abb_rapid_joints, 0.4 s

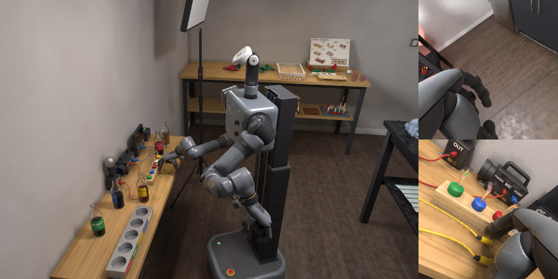R joints -19 16 -27 118 -29 -72 62, 435 -233 29, 6 -3 -100, 85 -52 7, 96, tips 17 -13 122, 29 103 124, 6 106 125, -13 40 67. L joints 47 0 74 114 -70 -104 61, 259 582 250, 26 3 -96, 85 -49 22, 10, tips 17 -28 108, 26 -65 109, 6 -44 75, -13 -41 67. Torso joints 717. Base. Camera 631 1294 1084, -24 -84 -49, -96 28 1
T_ROB_R: MoveAbsJ [-18.7,16.5,-27.3,117.8,-28.8,-72.0,61.9], vmax, fine, tool0;
T_ROB_R: g_MoveTo 96.0;
T_ROB_R: Set_thumb [17.2,-13.0,121.7];
T_ROB_R: Set_index [28.8,103.4,124.4];
T_ROB_R: Set_middle [5.6,106.0,125.0];
T_ROB_R: Set_ring [-13.1,40.1,66.7];
T_ROB_L: MoveAbsJ [46.9,0.3,74.1,114.1,-70.0,-104.3,61.0], vmax, fine, tool0;
T_ROB_L: g_MoveTo 9.6;
T_ROB_L: Set_thumb [17.0,-28.2,107.8];
T_ROB_L: Set_index [25.6,-64.6,108.9];
T_ROB_L: Set_middle [5.6,-44.0,74.6];
T_ROB_L: Set_ring [-13.1,-40.5,66.6];
Set_torso [717.1];
Set_base [0.0,0.0,0.0];

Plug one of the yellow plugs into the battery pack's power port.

T_ROB_R: MoveAbsJ [-15.5,16.1,-25.7,115.0,-27.0,-71.9,61.1], vmax, fine, tool0;
T_ROB_R: Set_thumb [16.5,-12.6,122.5];
T_ROB_R: Set_index [28.7,107.8,122.6];
T_ROB_R: Set_middle [5.6,106.9,124.8];
T_ROB_R: Set_ring [-13.1,40.1,66.8];
T_ROB_L: MoveAbsJ [46.9,0.2,74.0,114.1,-70.1,-104.3,61.1], vmax, fine, tool0;
T_ROB_L: g_MoveTo 9.9;
T_ROB_L: Set_thumb [16.9,-28.1,107.8];
T_ROB_L: Set_index [25.5,-65.0,108.5];
T_ROB_L: Set_middle [5.6,-44.0,74.2];
T_ROB_L: Set_ring [-13.3,-40.9,66.5];
Set_base [-0.1,0.0,0.0];
